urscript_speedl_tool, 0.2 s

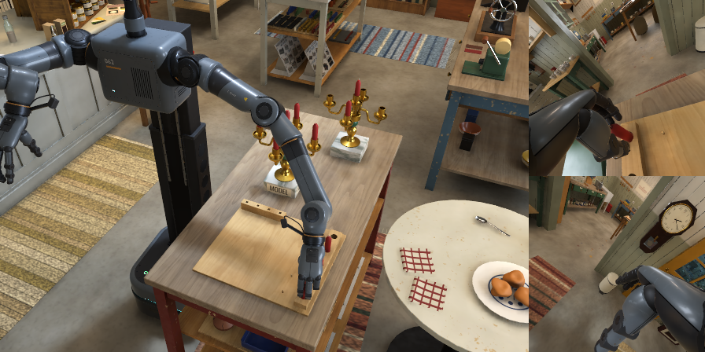R -648 782 1004, 0 100 0, -36 0 -93, 96, tips 17 -13 122, 29 106 123, 6 107 125, -18 107 121. L 116 1126 873, -1 100 0, 9 0 100, 38, tips 17 -19 124, 26 -74 125, 6 -74 125, -13 -40 66. Base. Camera 1205, 0 63 78, 100 0 0

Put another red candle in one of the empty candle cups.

speedl(in_tool([0.000, 0.000, 0.000, 0.00, 0.00, 0.00]), a=5) # right
rq_move(0) # right
set_thumb([0.000, 0.000, 0.000]) # right
set_index([0.000, 0.000, 0.000]) # right
set_middle([0.000, 0.000, 0.000]) # right
set_ring([0.000, 0.000, 0.000]) # right
speedl(in_tool([0.000, 0.000, 0.000, 0.00, 0.00, 0.00]), a=5) # left
rq_move(178) # left
set_thumb([0.000, -0.030, 0.000]) # left
set_index([-0.004, 0.030, 0.000]) # left
set_middle([0.000, 0.028, 0.000]) # left
set_ring([0.000, 0.000, 0.000]) # left
set_base([0.000, 0.000, 0.00])
